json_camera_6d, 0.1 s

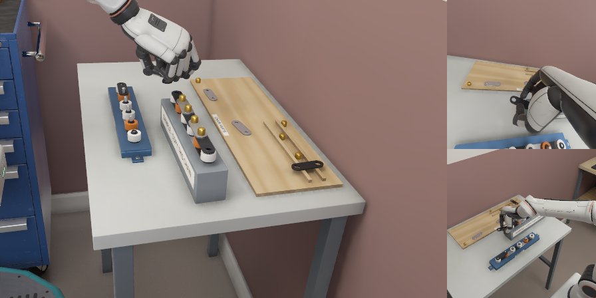R -127 -168 1124, -3 66 75, 99 12 -7, 7, tips 25 46 155, 25 85 157, 9 64 89, -14 61 80, -31 59 73. Base. Camera 1392, 8 -86 -51
{"arm": {"position": [-0.127, -0.168, 1.124], "rotation": [0.134, -0.743, 0.656, 0.991, 0.121, -0.065], "gripper": 0.007, "thumb": [0.025, 0.046, 0.155], "index": [0.025, 0.085, 0.157], "middle": [0.009, 0.064, 0.089], "ring": [-0.014, 0.061, 0.080], "little": [-0.031, 0.059, 0.073]}, "base": [0.000, 0.000, 0.000]}

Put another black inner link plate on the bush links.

{"arm": {"position": [-0.165, -0.158, 1.114], "rotation": [-0.006, -0.753, 0.658, 0.996, 0.052, 0.069], "gripper": 0.000, "thumb": [0.025, 0.055, 0.151], "index": [0.027, 0.076, 0.153], "middle": [0.009, 0.064, 0.090], "ring": [-0.015, 0.061, 0.080], "little": [-0.030, 0.059, 0.073]}, "base": [0.000, 0.000, 0.000]}
